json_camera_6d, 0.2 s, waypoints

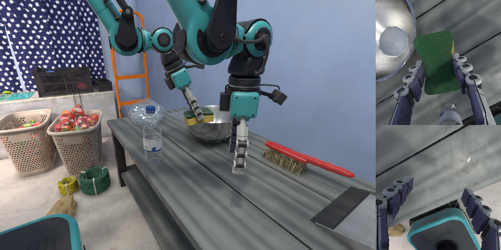R 114 76 466, 0 93 36, -12 36 -93, 84. L 31 -45 688, 42 79 43, 23 37 -90, 44. Camera 398, 0 -93 -36
{"right": {"position": [0.114, 0.076, 0.466], "rotation": [0.993, 0.049, -0.112, -0.122, 0.359, -0.925], "gripper": 0.084}, "left": {"position": [0.031, -0.045, 0.688], "rotation": [0.875, -0.483, 0.029, 0.233, 0.367, -0.900], "gripper": 0.044}}

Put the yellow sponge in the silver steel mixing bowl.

{"right": {"position": [0.114, 0.076, 0.466], "rotation": [0.993, 0.048, -0.112, -0.122, 0.358, -0.926], "gripper": 0.084}, "left": {"position": [0.034, -0.072, 0.750], "rotation": [0.826, -0.553, 0.105, 0.350, 0.360, -0.865], "gripper": 0.042}}
